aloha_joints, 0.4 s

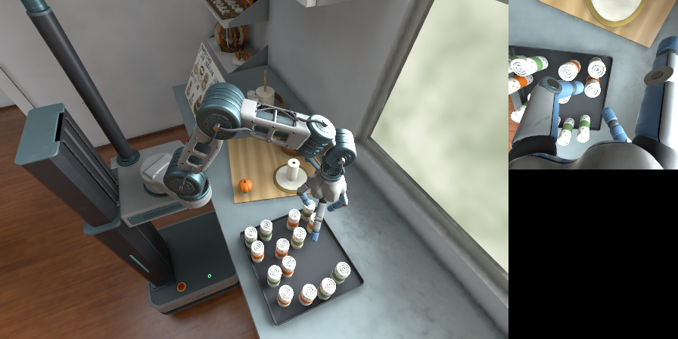R joints 56 -28 22 93 -1 65 11, 511 -326 982, 0 1 -100, 79 -62 -1, 54, tips 0 -36 158, 124 0 138, 0 37 158, -124 0 138. Torso joints 590. Base. Camera 178 -647 1683, 21 59 -78, 93 -36 -2
[0.980, -0.491, 0.383, 1.621, -0.015, 1.142, 0.191, 0.34, 0.000, -0.036, 0.158, 0.124, 0.000, 0.138, 0.000, 0.037, 0.158, -0.124, 0.000, 0.138, 0.590, 0.000, 0.000, 0.000]

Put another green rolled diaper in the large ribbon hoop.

[1.018, -0.338, 0.605, 1.326, -0.008, 1.209, -0.004, 0.34, 0.000, -0.036, 0.158, 0.124, 0.000, 0.138, 0.000, 0.037, 0.158, -0.124, 0.000, 0.138, 0.589, 0.000, 0.000, 0.000]
